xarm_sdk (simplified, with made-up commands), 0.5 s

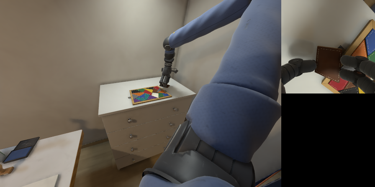R 420 -819 43, 0 1 -100, -10 100 1, 46, tips 0 -35 159, 15 33 160, -15 34 160. Base. Head -51 32. Camera 109 -78 433, 54 -66 -53, -78 -63 0
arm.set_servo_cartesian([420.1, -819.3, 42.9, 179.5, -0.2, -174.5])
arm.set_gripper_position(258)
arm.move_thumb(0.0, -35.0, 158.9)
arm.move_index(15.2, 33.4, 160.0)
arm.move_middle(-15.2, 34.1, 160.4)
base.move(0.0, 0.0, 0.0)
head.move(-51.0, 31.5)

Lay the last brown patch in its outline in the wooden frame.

arm.set_servo_cartesian([423.7, -747.5, 41.4, 179.0, 0.1, -120.4])
arm.set_gripper_position(174)
arm.move_thumb(0.0, -30.7, 157.3)
arm.move_index(15.2, 30.5, 158.7)
arm.move_middle(-15.2, 30.2, 159.1)
